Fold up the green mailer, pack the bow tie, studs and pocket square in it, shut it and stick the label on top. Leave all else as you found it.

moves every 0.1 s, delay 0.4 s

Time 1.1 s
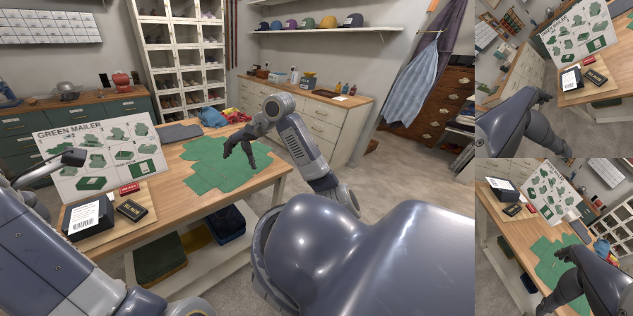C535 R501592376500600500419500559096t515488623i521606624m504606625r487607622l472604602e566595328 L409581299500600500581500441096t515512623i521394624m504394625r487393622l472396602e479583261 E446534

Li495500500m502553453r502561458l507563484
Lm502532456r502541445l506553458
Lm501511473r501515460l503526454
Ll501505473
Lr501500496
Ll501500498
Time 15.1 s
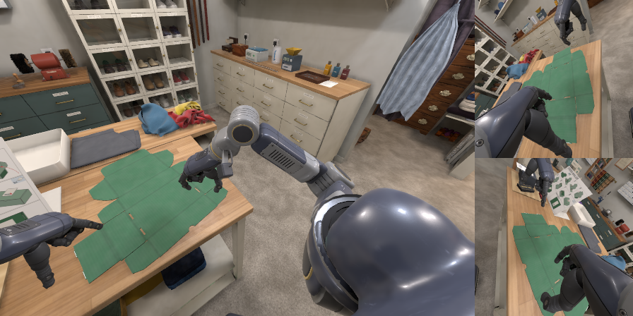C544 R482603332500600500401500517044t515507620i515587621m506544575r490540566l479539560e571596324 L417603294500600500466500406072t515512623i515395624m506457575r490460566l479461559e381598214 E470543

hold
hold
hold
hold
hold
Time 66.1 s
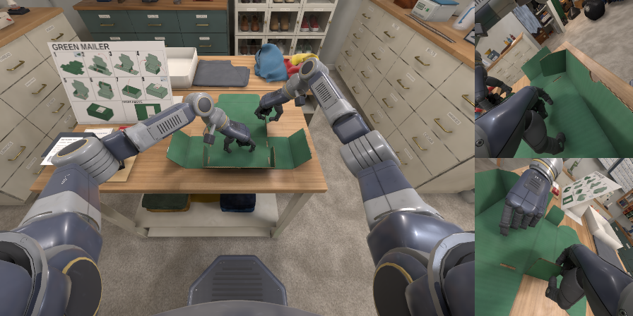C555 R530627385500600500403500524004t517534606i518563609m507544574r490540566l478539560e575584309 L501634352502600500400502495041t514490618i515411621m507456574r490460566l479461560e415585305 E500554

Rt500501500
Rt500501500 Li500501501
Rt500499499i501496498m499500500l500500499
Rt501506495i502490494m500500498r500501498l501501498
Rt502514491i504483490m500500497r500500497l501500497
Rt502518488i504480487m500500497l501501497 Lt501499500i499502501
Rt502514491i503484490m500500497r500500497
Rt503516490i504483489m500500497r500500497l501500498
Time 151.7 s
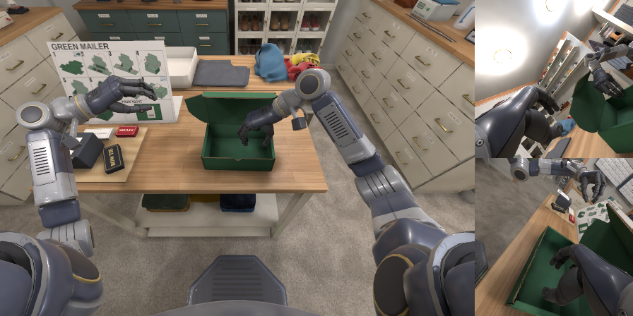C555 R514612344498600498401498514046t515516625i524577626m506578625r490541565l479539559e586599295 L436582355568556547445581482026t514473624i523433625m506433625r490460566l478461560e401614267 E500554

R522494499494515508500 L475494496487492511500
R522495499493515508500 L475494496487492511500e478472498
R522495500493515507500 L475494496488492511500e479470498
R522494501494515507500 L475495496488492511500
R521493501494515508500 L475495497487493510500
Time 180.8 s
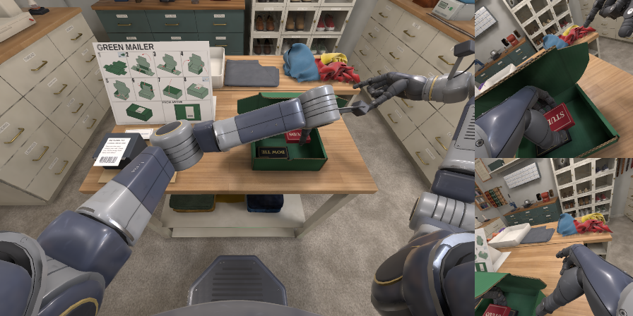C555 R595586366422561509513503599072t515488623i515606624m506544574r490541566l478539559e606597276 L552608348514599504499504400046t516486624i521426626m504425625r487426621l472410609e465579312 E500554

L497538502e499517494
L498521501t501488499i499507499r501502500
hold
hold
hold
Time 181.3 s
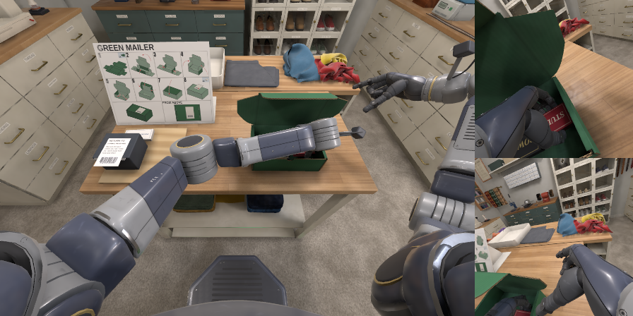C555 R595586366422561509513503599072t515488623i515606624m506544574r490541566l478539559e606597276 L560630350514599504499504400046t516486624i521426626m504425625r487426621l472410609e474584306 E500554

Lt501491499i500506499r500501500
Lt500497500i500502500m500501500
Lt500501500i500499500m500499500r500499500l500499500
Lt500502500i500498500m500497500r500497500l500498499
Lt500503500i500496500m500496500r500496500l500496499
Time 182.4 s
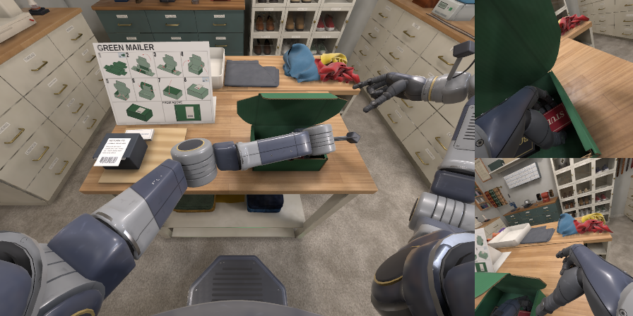C555 R595586366422561509513503599072t515488623i515606624m506544574r490541566l478539559e606597276 L560633351514599504499504400051t516488624i521422626m504422625r488423622l472408608e474587306 E500554

Ll500504502
L499497499t499500500l500504502
L499484498t500499500
L499469497t500503500i500493499m500493500r500493500l500495498
L498458494t501510499i500488500m500484500r500485500l500490496
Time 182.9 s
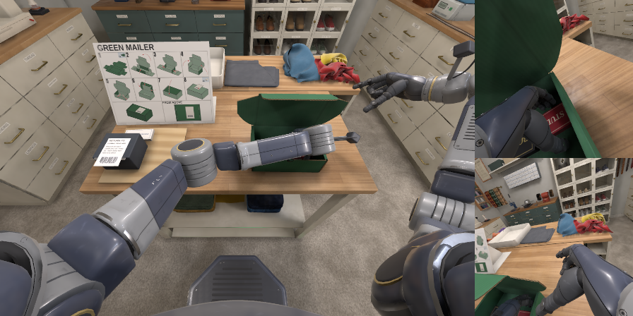C555 R595586366422561509513503599072t515488623i515606624m506544574r490541566l478539559e606597276 L560633351514599504499504400074t515501624i521412626m504412625r488411622l473405607e474587306 E500554

L493452491t501518495i500478495m500477497r500478497l500487493e497480508
L480456490500503501500t501519493i500475490m500477493r500479493l499480487e484485511
L467465491501506501500t501518491i500480489m500480490r500481490l499483488e469492513
L456479494502510502500t499511493i500487492e456501512
L449490496502514503500t497506496m500491494r500492495l500495496e448508508
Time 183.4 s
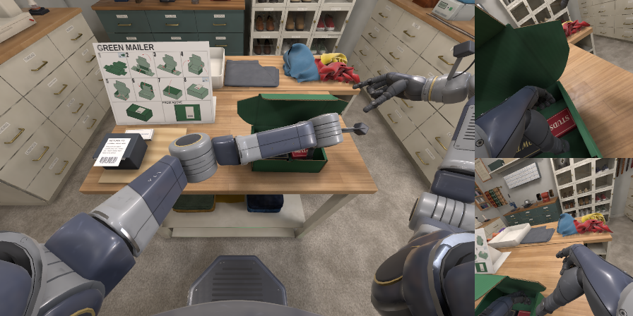C555 R595586366421561509513503599072t515488623i515606624m506544574r490541566l478539559e606597276 L560624350514599504499504400080t514503624i521408625m504409625r488408622l473406608e474583307 E500554

L446496496502516504500t499502498m500494496l500496497e443510503
L446496496502516504500m500496497l499496496e442510498
L447496496502516504500l499496496e443507494
L447496496502516504500m500501501e444507489
L447496496502516503500m500503502e445508483
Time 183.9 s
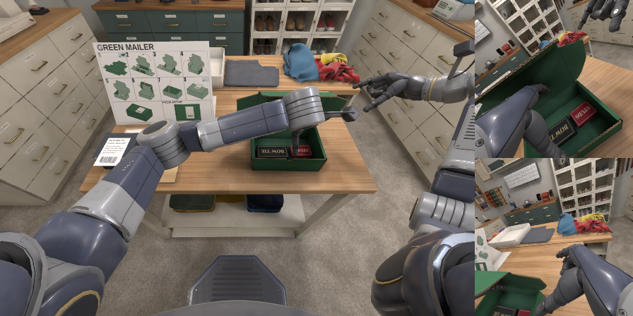C555 R595586366421561508513503599072t515488623i515606624m506544574r490541566l478539559e606597276 L541605346512599505484507402096t515528614i521379614m504379616r488379612l472387596e455580313 E500554

L448496496503516503500e448507478
L448496498503516504500e451506475
L447496500502516504500e455505472
L447496504502515504500e460504470
L448496508502515504500e467503471
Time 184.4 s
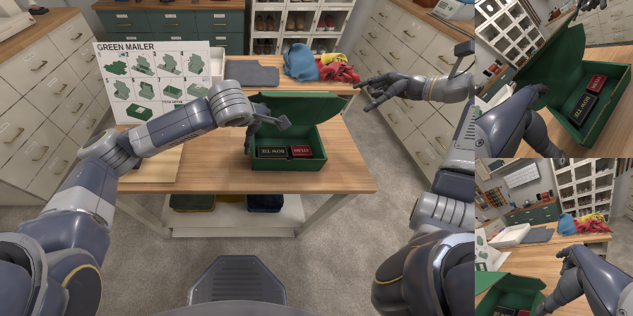C555 R595586366421561509513503599072t515488623i515606624m506544574r490541566l478539559e607597276 L511603344507600507454509412096t515529613i521378614m504376614r488377611l472383593e423584308 E500554

L449496511502516503500e473503473
L449496513503516503500e478501477
L449496514503516504500
L450497513503516504500
L450497513503516504500
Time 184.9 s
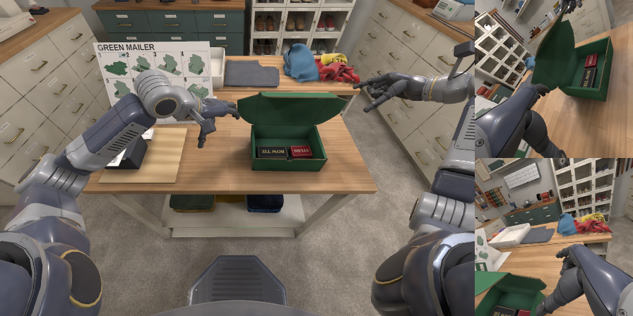C555 R595586366421561509513503599072t515488623i515606624m506544574r490541566l478539559e607597276 L485602345503599510432510428096t515529613i521378614m504378615r488377611l472383592e399588293 E500554

L449496513503516504500
L449496513503516504500e493488498
L450497513503516504500e495485502
L450496514503516504500e498485505
L450496514503515504500e500482509
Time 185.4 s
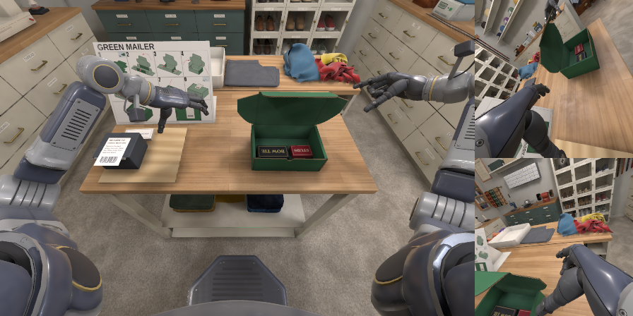C555 R595586366422561509513503599072t515488623i515606624m506544574r490541566l478539559e607597276 L454599354501599515411508455096t515529613i521378614m504378615r488377611l472383592e390587282 E500554

L450497513502513504500e500479509
L450498513502510503500
L451503513
L455512512501502501500
L468529508
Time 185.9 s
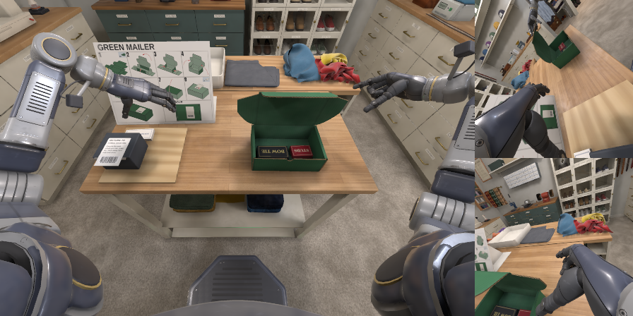C555 R595586366422561509513503599072t515488623i515606624m506544574r490541566l478539559e607597276 L429598361500598520402504481096t515529613i521378614m504378615r488377611l472383592e387580283 E500554

L483540504
L493528501500499501500
L499508499
hold
hold
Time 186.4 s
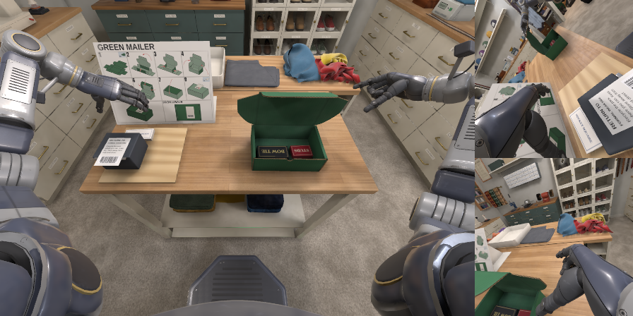C555 R595586366422561509513503599072t515488623i515606624m506544574r490541566l478539559e607597276 L402603369500597522400502494096t515529613i521378614m504378615r488377611l472383592e389574288 E500554

L500500499
hold
L500506499
L500517499e501504500
L500524499
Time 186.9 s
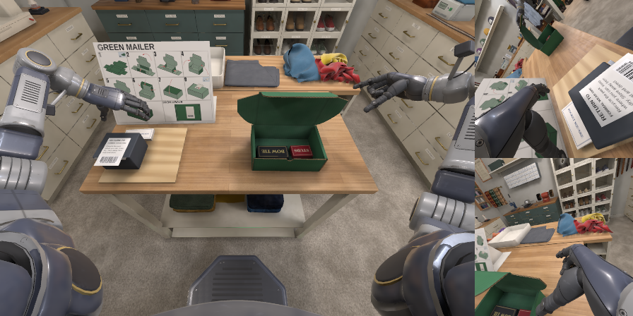C555 R595586366422561509513503599072t515488623i515606624m506544574r490541566l478539559e607597276 L400611369500597522400501494096t515529613i521378614m504378615r488377611l472383592e390577288 E500554

L500526499
L500526499
L500525499
L501522498
L501518499
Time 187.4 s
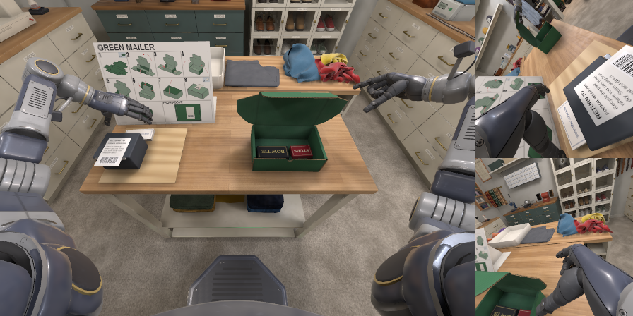C555 R595586366422561509513503599072t515488623i515606624m506544574r490541566l478539559e607597276 L400618369499597522400501494096t515529613i521378614m504378615r488377611l472383592e390579287 E500554

L500511499
L500505499
hold
hold
Lt500495504i500505504m500505504r500504504l500506505
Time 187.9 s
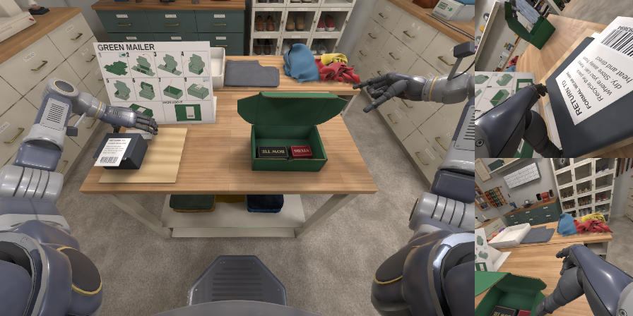C555 R595586366422561509513503599072t515488623i515606624m506544574r490541566l478539559e607597276 L400631369499597522400501494096t515529613i521378614m504378615r488377611l472383592e392585287 E500554

hold
Lt500495503i500506504r500505504
Li500507504m500505503r500507504l500507505
Li500506504m500505503r500507504l500508505
L500499498t500498501i500505503m500505503r500506504
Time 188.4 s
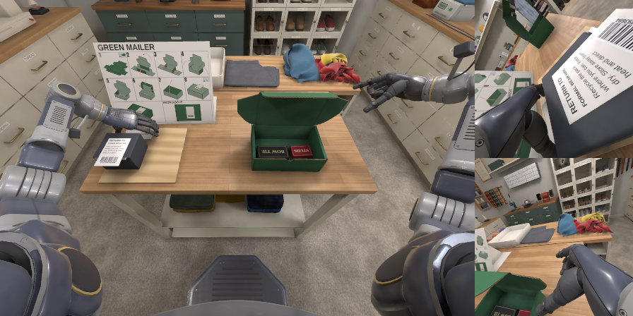C555 R595586366422561509513503599072t515488623i515606624m506544574r490541566l478539559e607597276 L400633369499597522400501494096t515528614i521379614m504378615r488377612l472384594e393586287 E500554

Lt500497502i500505503m500505503r500505503
Lt500496502i501506503m500504503r500506503l499500500
Lt500496503i501506503m500504503r500506502
Lt500494503i500501500m500505502r500506501l500496498
Lt501494503m500506501r500505501l500496498
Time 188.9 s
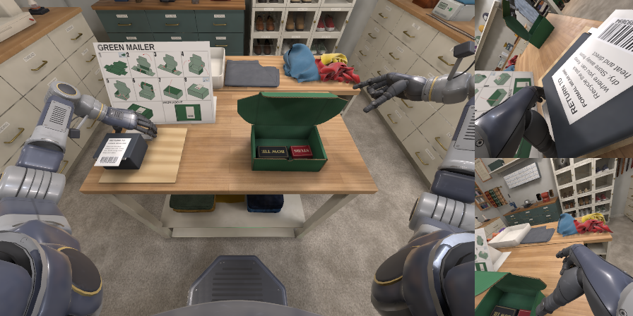C555 R595586366422561509513503599072t515488623i515606624m506544574r490541566l478539559e607597276 L400632369499597522400501494096t515523617i521388621m504387621r488387618l472398604e393586287 E500554

Lt501496502m500506501r500506500
Lt501499500m500499500r500501500
Lt500493502i500502501m500499500r500501500l500501500
Lt500488503i500504501m499500500
Lt500485504i500506502m500503500r500502501
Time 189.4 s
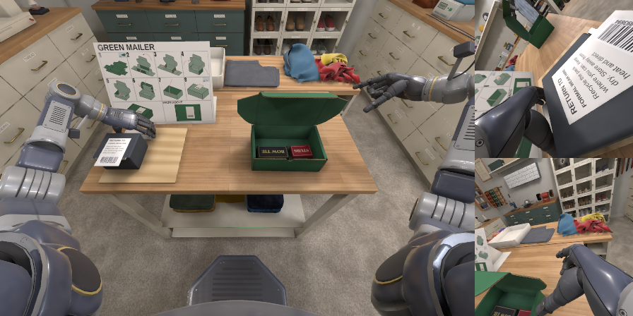C555 R595586366422561509513503599072t515488623i515606624m506544574r490541566l478539559e607597276 L400632369499597522400501494096t515517621i521392623m504394625r488396621l472395602e393586287 E500554

Lt500487504r500503501l500497498
Lt500489503m500504501r500504501
hold
hold
L500478499
L500456499e493480503
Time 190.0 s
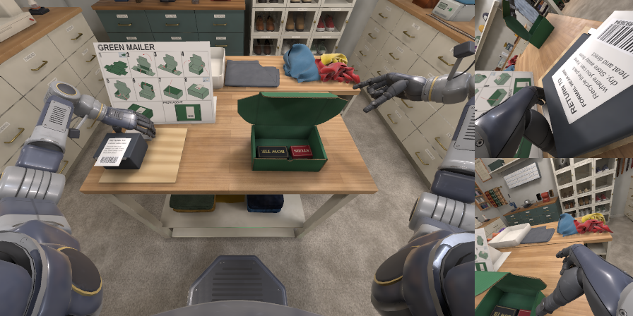C555 R595586366422561509513503599072t515488623i515606624m506544574r490541566l478539559e607597276 L400632369499597522400501494096t515514622i521393623m504393625r488396621l472396602e393586287 E500554

L500447499e493474505
L502448498r500500501e496475505
L511454495
L522464492
L535480488500499500500
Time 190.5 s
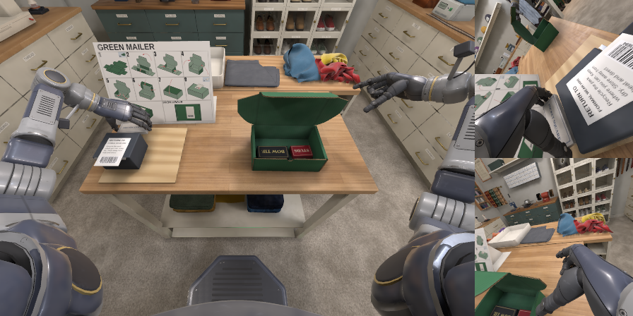C555 R595586366422561508513503599072t515488623i515606624m506544574r490541566l478539559e607597276 L400620369499597522400501494096t515514622i521393623m504393625r487398622l472393600e391581287 E500554

L545494485i500506502r500499499
L548501484500499500500e499516492
L548502484e500513494
L548502483500499499500r500501500e503513498
L548501483e505512500
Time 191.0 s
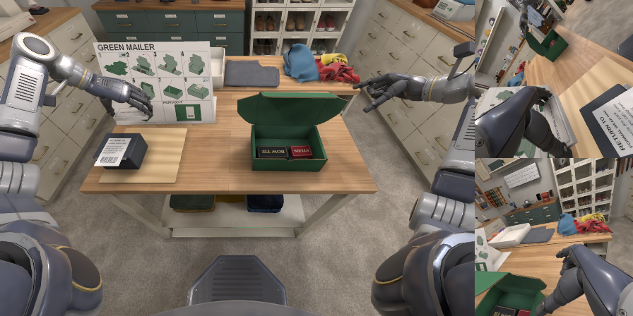C555 R595586366422561509513503599072t515488623i515606624m506544574r490541566l478539559e607597276 L413601366499597523400500493096t515514622i521393623m504393625r487398622l472393600e388576285 E500554

L549501483500499499500e506509503
L549502484
L548502484500499500500
L548501484500499500500
L548501483500499499500e511502512
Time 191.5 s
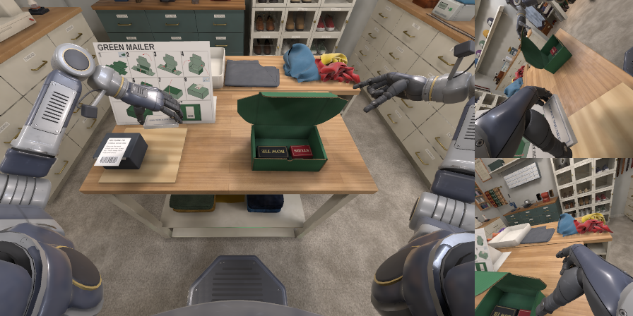C555 R595586366422561508513503599072t515488623i515606624m506544574r490541566l478539559e607597276 L440602357498597522400500491096t515514622i521392623m504393625r487397622l472393600e389584282 E500554

L548502483500499499500e512500514
L547501484500499500500e514499516
L548501484500499500500e518498519
L548501485e521498520
L548502487500499499500e524497521
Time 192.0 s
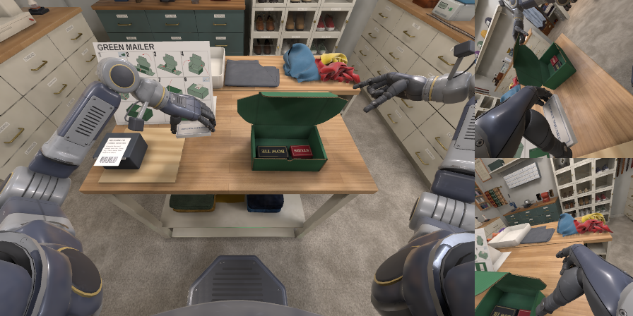C555 R595586366422561509513503599072t515488623i515606624m506544574r490541566l478539559e607597276 L467604348498598522401500489096t515514622i521392623m504393625r487397622l472393600e393587287 E500554

L549502492e528495523
L550502495e532494524
L550502498500499500500e536493523
L550503499t500491502m500505500e538492521
L549503499501499500500
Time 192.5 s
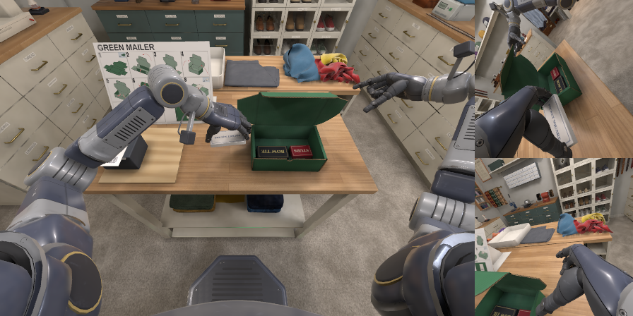C555 R595586366422561509513503599072t515488623i515606624m506544574r490541566l478539559e607597276 L491605341497598522401500487096t515514622i521392623m504393625r487397622l472393600e404586298 E500554

L549503500501499499500
L547507501
L543514502
L527529505e522508500
L510541507t498492502i499508502r501502500e507517495
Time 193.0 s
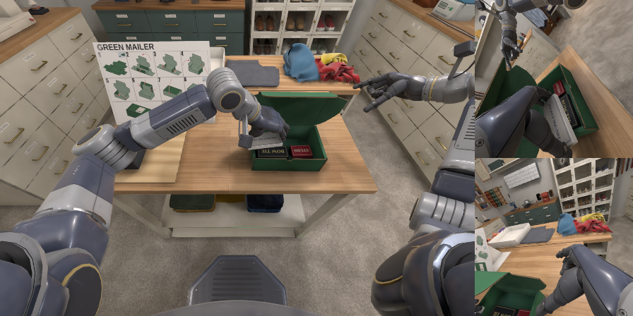C555 R595586366422561509513503599072t515488623i515606624m506544574r490541566l478539559e607597276 L520606340497598522401500485096t515513622i521392623m504393625r487397622l472393600e425581310 E500554

L500542506e500521493
L498535504e499518493
L498519502i500506502r500499500
L498505499
hold
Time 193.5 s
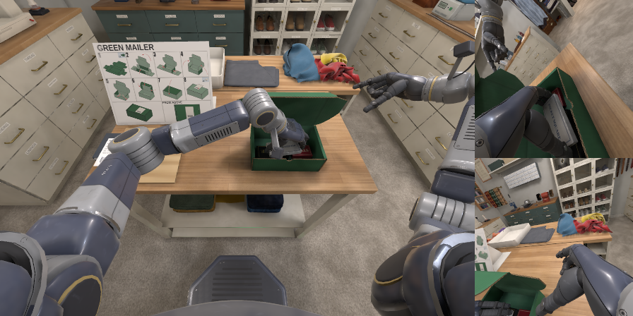C555 R595586366421561509513503599072t515488623i515606624m506544574r490541566l478539559e606597276 L539622343497598522401500485096t515513622i520393623m504393625r488398622l472393600e440584312 E500554

hold
Lt501493502i500504501m501503501
Lt500498500i500501500m500501500
L499500499t500501500i500499500m500499500l500499499
Lt500502500i500498499m500498499r500498500l500498498
Lt500503499i500497498m500497498r500497500l500496497
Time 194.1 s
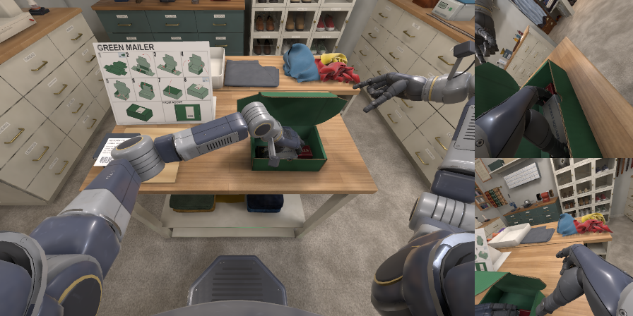C555 R595586366421561509513503599072t515488623i515606624m506544574r490541566l478539559e607597276 L539629344498597522401501485096t514514622i521393623m504393625r488397621l472393600e440589310 E500554

Lt500503499i500496497m500496497r500496500l500495497
Lt500510494i500487492m500488492r500486493l500491493
Lt499509494i500490494m500491494r500487493
Lt499505496i500495497m500495497l500497497
Lt501501499i500501501l500501501
Lt502499500m500500501
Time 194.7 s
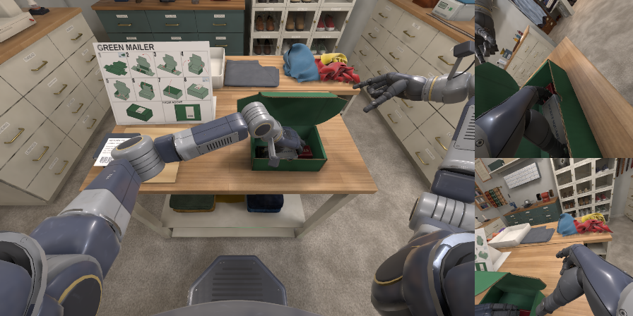C555 R595586366421561509513503599072t515488623i515606624m506544574r490541566l478539559e607597276 L539629344497597522401501485096t514518621i521390621m504390623r488394621l472389597e440589310 E500554

Ll500501501
L499496499
L499484498
L498471495
L495463490
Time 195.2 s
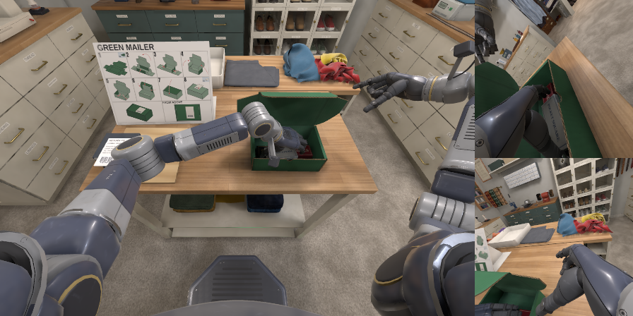C555 R595586366422561509513503599072t515488623i515606624m506544574r490541566l478539559e607597276 L539629344497598522401501485096t514525616i521382617m504382618r487381614l472384594e440589310 E500554

L489460486e492481506
L477466487
L464476491
L457484495499499500500
L455488497498498499500e464503489
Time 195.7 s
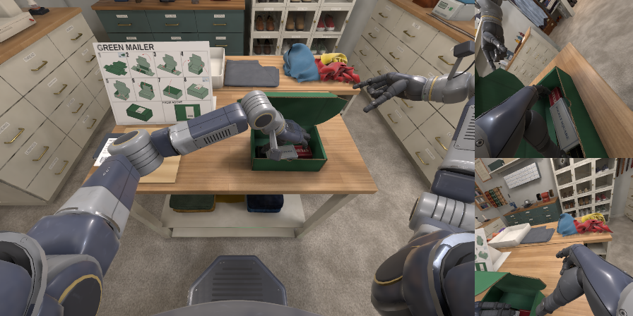C555 R595586366421561509513503599072t515488623i515606624m506544574r490541566l478539559e607597276 L538618342497597522401501485096t515525616i521382617m504381618r488381614l472385594e439585312 E500554

L457490498496494496500e463506485
L459491499494490493500e465511481
L460491499493488492500
L460491499492488492500
L460491499492488492500
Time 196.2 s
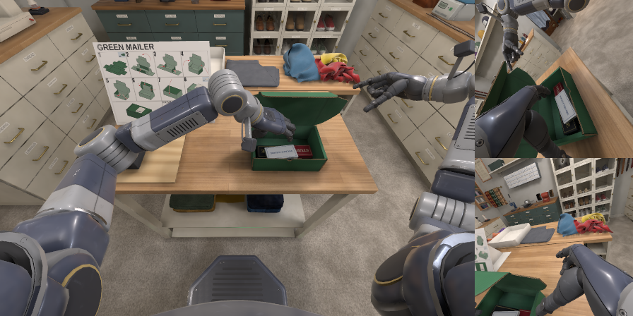C555 R595586366421561508513503599072t515488623i515606624m506544574r490541566l478539559e607597276 L519605338498598521401502483096t515525616i521382617m504381618r488381614l472385594e423582309 E500554

L460491499493488492500
L460491498493488492500e476512473
L462492498493489492500e479509474
L477495499496494495500
L493499499
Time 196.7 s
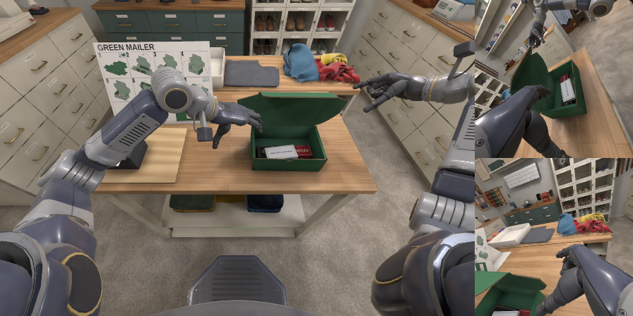C555 R595586366421561509513503599072t515488623i515606624m506544574r490541566l478539559e607597276 L497600337510599509409513461096t515525616i521382617m504381618r488381614l472385594e405590297 E500554

hold
L500499500
hold
Lt500499501i500502501m500507501r500502501
Lt500495504i497505504m500532501r499519503l500508506
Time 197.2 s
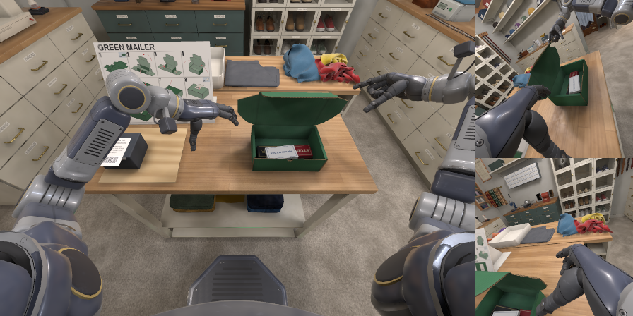C555 R595586366422561509513503599072t515488623i515606624m506544574r490541566l478539559e607597276 L483597337520598503417519447096t515525616i521382617m504381618r488381614l472385594e397595286 E500554

Lt501491506i496509506m501565480r500562492l503537513
Lt502490506i495511505m502565460r502574465l506568496
Lt500492504m502541461r503555449l507567465
Lt499495502m501514474r502522463l505539454
Ll502511469
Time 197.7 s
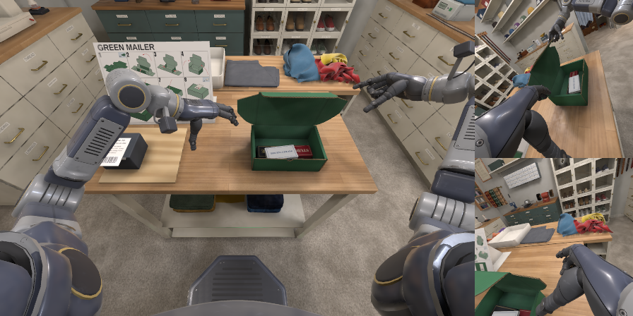C555 R595586366422561509513503599072t515488623i515606624m506544574r490541566l478539559e607597276 L483597337520598502417518447096t515524617i520383618m504391620r487385616l472386595e397594287 E500554

Lm500501495r501500498l500500491
Lm500500497r501500498l500500498
Ll501500498
Lr500500496l500500497
Ll500500498
